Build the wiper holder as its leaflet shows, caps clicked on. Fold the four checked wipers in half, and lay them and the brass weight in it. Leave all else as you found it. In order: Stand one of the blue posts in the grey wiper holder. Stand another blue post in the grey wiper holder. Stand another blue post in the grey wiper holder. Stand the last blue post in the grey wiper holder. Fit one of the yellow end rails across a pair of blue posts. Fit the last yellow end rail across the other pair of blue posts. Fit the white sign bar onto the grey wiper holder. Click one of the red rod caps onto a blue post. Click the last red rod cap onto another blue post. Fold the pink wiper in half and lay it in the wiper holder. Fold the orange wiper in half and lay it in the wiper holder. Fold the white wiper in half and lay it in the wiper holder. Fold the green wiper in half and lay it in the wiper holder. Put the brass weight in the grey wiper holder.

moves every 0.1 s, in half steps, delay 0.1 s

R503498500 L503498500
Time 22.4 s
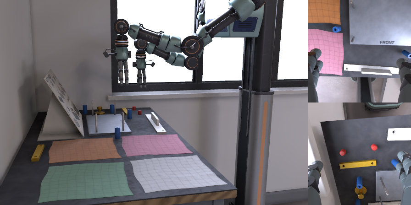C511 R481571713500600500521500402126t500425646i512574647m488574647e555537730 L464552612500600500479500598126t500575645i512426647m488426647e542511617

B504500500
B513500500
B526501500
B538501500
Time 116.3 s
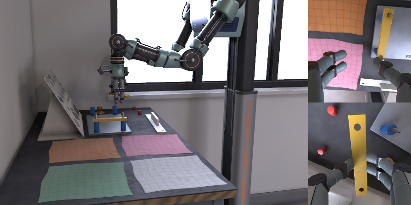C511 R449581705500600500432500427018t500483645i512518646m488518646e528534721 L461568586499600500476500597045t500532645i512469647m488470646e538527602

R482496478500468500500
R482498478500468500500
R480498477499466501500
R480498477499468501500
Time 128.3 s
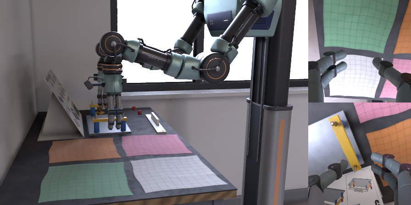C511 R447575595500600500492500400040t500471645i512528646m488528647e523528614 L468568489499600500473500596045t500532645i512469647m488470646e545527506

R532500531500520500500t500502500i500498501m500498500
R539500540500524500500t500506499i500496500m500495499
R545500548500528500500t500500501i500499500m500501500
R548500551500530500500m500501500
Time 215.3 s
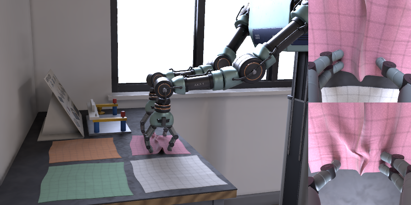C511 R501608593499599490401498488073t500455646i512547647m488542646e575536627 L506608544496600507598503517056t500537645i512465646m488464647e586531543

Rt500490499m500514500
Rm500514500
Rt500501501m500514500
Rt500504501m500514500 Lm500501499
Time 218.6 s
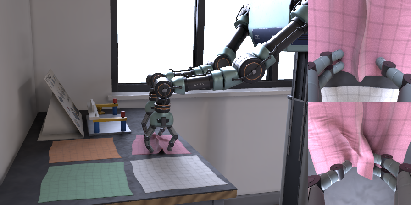C511 R501608593499599490401498488024t500480641i512521644m488522644e575536627 L506608544496600507599502517055t500537646i512465646m488465646e586531543

Rt500479504i500518503m500522503
R501498501500500500500t500482503i500517502m500525502 L503498500500500500500
R500500500t500486501m500526501
Rt500491501m500520501
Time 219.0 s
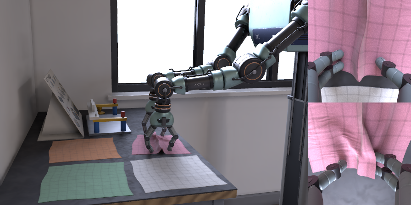C511 R501608593499599490401498488049t500466645i512533647m488531646e575536627 L506608544496600507599502517055t500537646i512465646m488464646e586531543

Rt500493500m500515500
hold
Rm500506500
Rm500503500
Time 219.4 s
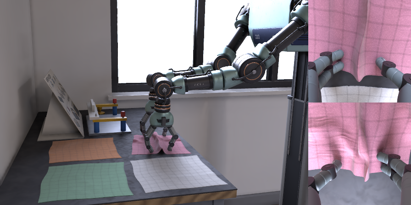C511 R501608593499599490401498488066t500459645i512537647m488546646e575536627 L506608544497600507599502517055t500537646i512465646m488464646e586531543

Rm500500501
Rt500499501m500498501
Rm500497501 Lt500500499
Rt500500501m500495501 L501500501
Rt500501500m500494501 L501502501
R504504501t500502500m500493500 L501502501t500499500
Rm500492500
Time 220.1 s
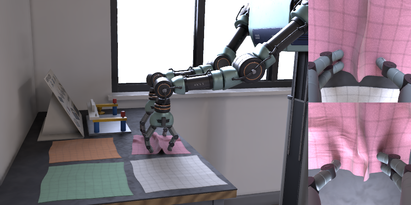C511 R501608593499599490401498488067t500458646i512537647m488545647e575536627 L506608544497600507599502517056t500537645i512465646m488465646e586531543

Rt500503500m500491500 L501502501m500500501
Rm500489500 Lt500497501i500502501m500502501
Rm500489499 L501504501t500491499i500507499m500507499
R504506501t500503499m500488499 Lt500481496i500515497m500514497
Rm500489499 L503504500t500474493i500518496m500519496
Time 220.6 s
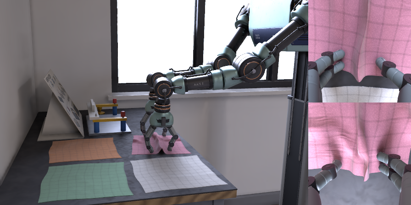C511 R501608593499599490401497488063t500460646i512537647m488541647e575536627 L506608544497600507599502517051t500535645i512468646m488467646e585530543

Rm500490499 L503502500t500482495
Rt500503500 Lt500494500i500507500m500509500
R507502501m500491500 L504500501t500501503i500502501
L504502501t500504504i500499502m500501502
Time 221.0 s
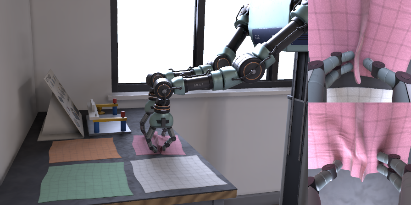C511 R500608593499599490401497488059t500461645i512537647m488538646e575536627 L506608544496600507599503517015t500515641i512483644m488481644e586530543

R506504502 Lt500512504i500491503m500492503
Rm500495500 Lt500518503i500484502m500483503
R501498501500500500500 L503498500500500500500t500520502m500480502
Rt500499500m500496500 Lt500520502m500479502
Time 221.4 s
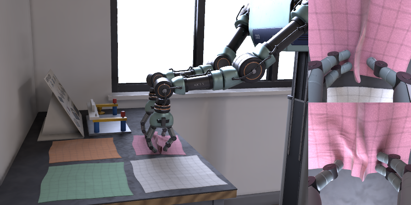C511 R501608593499599490401497488057t500462645i512537647m488535646e575536627 L506608544496600506598503517031t500523644i512473647m488477645e585530543

Rm500497500 Lt500516501m500483501
Rm500499500 Lt500512500
Rt500499500m500501500 Lt500509500
Rm500502500 Lt500506501m500496500
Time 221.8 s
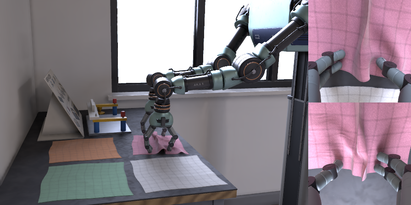C511 R501608593499599490401497488056t500462645i512537647m488533646e575536627 L506608544496600506599503517058t500539645i512467647m488461647e586531543

Rm500503500 Lt500502501m500498500
Rm500503500 Lt500500501m500500501
Rm500503500 Lt500498501m500502500
R503498500m500504500 L504500501500500500500t500497500m500504500
Rm500504501 Lt500496500m500505500
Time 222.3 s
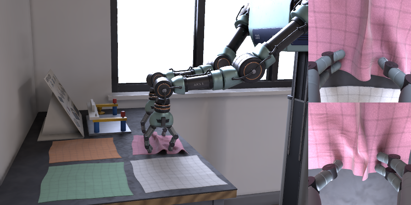C511 R501608593499599490401497488058t500461645i512537647m488535646e575536627 L506608544496600506599503517060t500541646i512467647m488460647e586530543

Rm500504501 L504500501t500495500m500506500
Lt500494500m500507500
Lt500494500m500507500
Lt500494500m500507500
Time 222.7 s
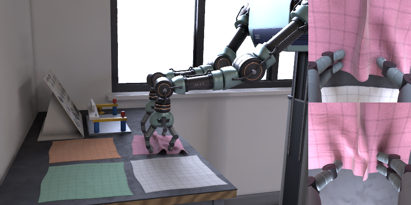C511 R501607593499599490401497488059t500461645i512537647m488538647e576537627 L506608544496600506599503517055t500538646i512467647m488464647e586531543

Lt500494499m500506499
hold
hold
hold
Rm500503500
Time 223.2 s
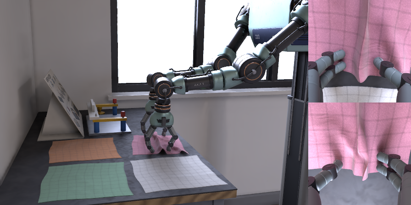C511 R501607593499599490401497488060t500461645i512537647m488539647e576537627 L506608544496600506599503517048t500533645i512467647m488468646e586531543

hold
Lt500499500m500501500
hold
hold
Rm500501499 Lt500500501
Lm500500501
hold
Rm500500501 Lt500501500
Rm500499500 Lm500499500
hold
Rm500499500 Lt500502500
Lm500498500
hold
Lm500497500
Lt500502500
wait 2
Lt500503500m500498500
Rm500499500
hold
Rm500499501
hold
Lt500502501
Rm500498500
hold
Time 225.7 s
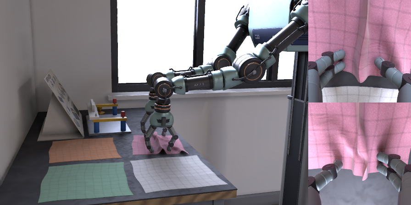C511 R501607593498599490401497488060t500461645i512537647m488538647e576537627 L506608544496600506599503517051t500535646i512467647m488466646e586531543

hold
Lt500501500m500500501
Lm500501500
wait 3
Rt500498500i500503500m500501499 Lt500504500i500497500m500497500
hold
Rt500498500i500502500m500502499 Lt500505500m500497500
Lm500497500
Rt500505500i500495500m500495500 Lt500496500i500505500m500504500
Rm500495501
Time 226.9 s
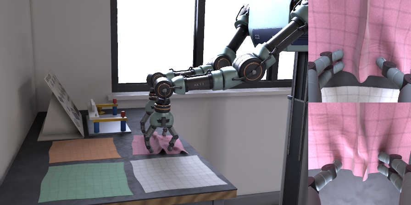C511 R501608593499599490401498488063t500460645i512540647m488540646e576537627 L506608544496600506599503517056t500538645i512465646m488465646e586531543

Ri500495500
Rt500505500i500495500m500495500 Lt500495500i500505500m500505500
Rt500505500i500495500m500495500 Lt500495500i500505500m500505500
Rt500505500i500495500m500495500 Li500505500
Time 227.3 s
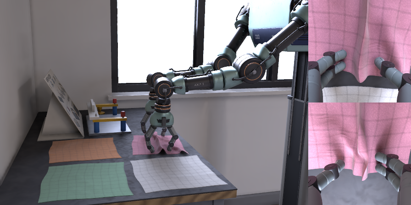C511 R501607593499599490401497488051t500466645i512534647m488535647e576536627 L506608544496600506599502517048t500534645i512471647m488468646e586531543

Rt500505500i500495500m500495500 Lt500495500i500505500m500505500
Rt500505500i500495500m500495500 Lt500495500i500505500m500505500
Rt500505500i500495500m500495500 Lt500495500i500505500
Rt500505500i500495500m500495500 Lt500495500i500505500m500505500
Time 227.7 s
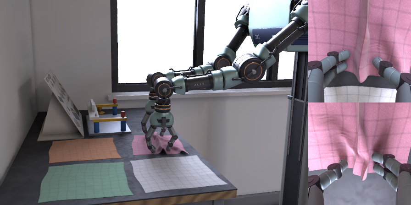C511 R501607593499599490401497488041t500471645i512528647m488531647e576536627 L506608544496600506599502517040t500531646i512476647m488471647e586531543

Rt500505500i500495500m500495500 Lt500495500i500505500m500505500
Rt500505500i500495500m500494500 Lt500494500i500505500m500505500
Rt500505500i500495500m500494500 Lt500494500i500505500m500506500
Rt500505500i500495500m500494500 Lt500494500i500505500
